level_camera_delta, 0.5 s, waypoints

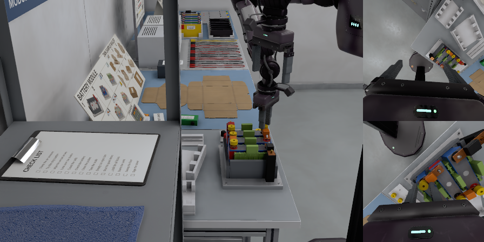R 287 680 1421, 0 100 0, -60 0 -80, 32. L 235 390 1136, 0 100 0, -51 0 86, 110. Base. Camera 829, -1 42 91, 100 2 0

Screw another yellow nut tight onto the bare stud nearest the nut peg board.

R500500500500483500483 L500500499500500500500 B500500500
